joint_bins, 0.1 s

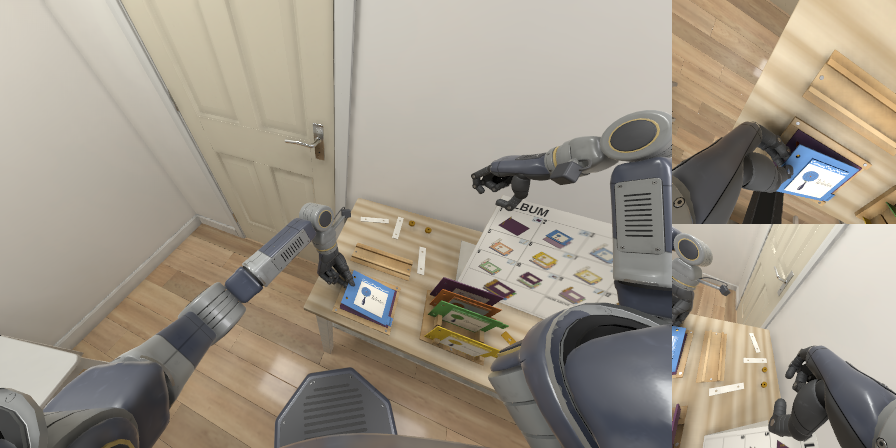R joints 79 67 -49 94 81 -96 -22, 442 -418 301, 0 0 -100, 91 42 0, 19, tips 17 23 106, 17 70 107, 6 44 74, -10 40 66, -21 39 60. L joints -4 45 -50 61 57 -99 91, 390 -90 48, -68 -55 -48, -31 -39 87, 0, tips 15 -42 124, 24 -55 125, 6 -55 125, -10 -43 56, -22 -42 51. Torso joints 619. Base. Camera 109 -12 675, 63 -8 -77, -13 -99 0

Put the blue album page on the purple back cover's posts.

128 128 128 128 128 128 128 50 128 128 128 128 128 128 128 128 128 128 128 128 128 128 128 129 126 127 128 126 131 126 0 128 128 128 128 128 128 128 128 128 128 128 128 128 128 128 128 128 128 128
